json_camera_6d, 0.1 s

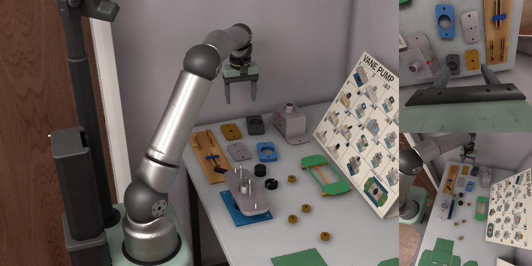R 137 -116 1984, 5 84 54, -99 13 -11, 74. Base. Camera 1993, -5 -84 -54
{"arm": {"position": [0.137, -0.116, 1.984], "rotation": [0.165, 0.526, -0.835, -0.985, 0.132, -0.111], "gripper": 0.074}, "base": [0.000, 0.000, 0.000]}

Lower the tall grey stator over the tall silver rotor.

{"arm": {"position": [0.159, -0.112, 2.013], "rotation": [0.133, 0.530, -0.838, -0.990, 0.115, -0.085], "gripper": 0.074}, "base": [0.000, 0.000, 0.000]}
